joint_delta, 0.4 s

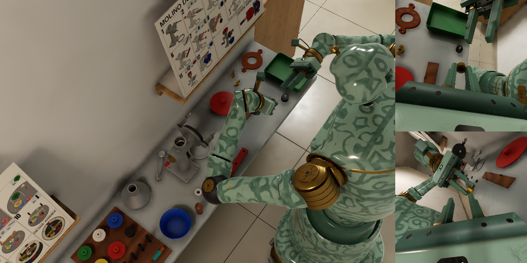R joints 11 53 -20 125 -76 56 -38, 371 -115 935, 10 98 -16, 66 -19 -73, 34. L joints 65 26 -66 115 -125 83 -38, 392 -43 906, -12 -64 -76, -99 6 11, 21. Torso joints 268. Base. Camera -4 745 2315, 33 -34 -88, -79 -61 -7

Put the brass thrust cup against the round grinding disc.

R479439486480546472577499 L395566594523634390359479 B500500500
